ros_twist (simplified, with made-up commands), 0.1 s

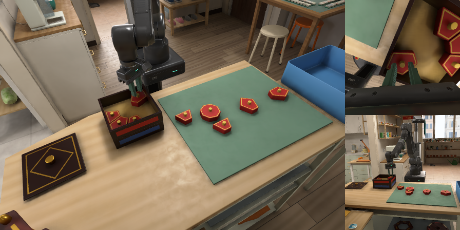R 394 -229 110, 0 0 -100, 50 -87 0, 26. Base. Camera 1037 -361 616, -64 28 -72, 45 89 -6

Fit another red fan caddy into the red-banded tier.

twist: {linear: {x: 0.024, y: 0.029, z: 0.064}, angular: {x: 0.00, y: 0.00, z: 0.00}}
gripper: {position: 0.026}
cmd_vel: {linear: {x: 0.000, y: 0.000}, angular: {z: 0.00}}
